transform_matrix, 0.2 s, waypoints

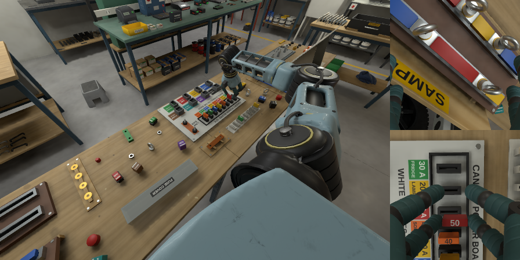R 426 -643 973, -1 -37 -93, -100 1 1, 19, tips 19 -18 131, 19 18 131, -19 21 132, -19 -21 133. L 337 397 1083, 0 0 -100, 68 -73 0, 112, tips 19 66 131, 19 -66 131, -19 -66 131, -19 66 131. Base. Head -45 51. Camera 108 -55 1447, 45 -44 -78, -70 -71 0
right matrix: -0.011 -1.000 -0.010 0.426 -0.929 0.014 -0.370 -0.643 0.370 0.005 -0.929 0.973; gripper: 0.019; thumb: 0.019 -0.018 0.131; index: 0.019 0.018 0.131; middle: -0.019 0.021 0.132; ring: -0.019 -0.021 0.133
left matrix: 0.731 0.683 -0.003 0.337 0.683 -0.731 0.000 0.397 -0.002 -0.003 -1.000 1.083; gripper: 0.112; thumb: 0.019 0.066 0.131; index: 0.019 -0.066 0.131; middle: -0.019 -0.066 0.131; ring: -0.019 0.066 0.131
base: 0.000 0.000 0.000
head: -0.780 0.887

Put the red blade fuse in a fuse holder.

right matrix: -0.012 -1.000 -0.004 0.436 -0.928 0.013 -0.371 -0.642 0.371 -0.001 -0.928 0.961; gripper: 0.020; middle: -0.019 0.015 0.131; ring: -0.019 -0.016 0.132
left matrix: 0.731 0.683 -0.003 0.336 0.683 -0.731 -0.001 0.397 -0.003 -0.001 -1.000 1.083
